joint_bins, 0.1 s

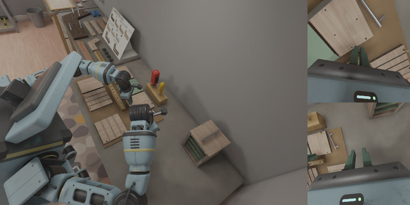R joints 145 59 -84 108 87 -97 57, 547 -324 243, 40 -6 -92, -16 -99 0, 20. L joints 129 6 -91 66 94 -80 7, 615 -34 90, 12 -17 -98, -81 -59 0, 6. Torso joints 298. Base. Camera 243 -559 944, 46 40 -79, 75 -65 11

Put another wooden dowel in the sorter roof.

128 128 128 128 128 128 128 47 124 120 127 118 126 130 126 1 128 128 128 128
